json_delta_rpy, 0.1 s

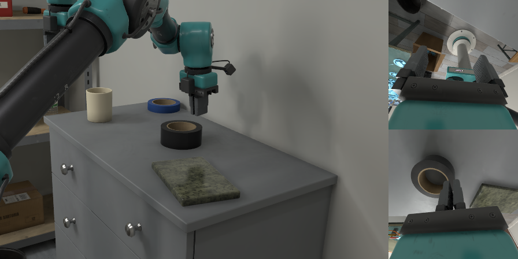R 780 -16 958, 9 -1 -100, -12 -99 0, 6. L 557 259 1094, 0 0 -100, 0 -100 0, 94. Camera -162 -776 1299, 73 60 -31, 64 -76 4

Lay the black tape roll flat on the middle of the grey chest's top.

{"right": {"position": {"x": -0.2, "y": 2.5, "z": -5.5}, "rotation": {"roll": 0.1, "pitch": 1.3, "yaw": 1.7}, "grip": 0.44}}
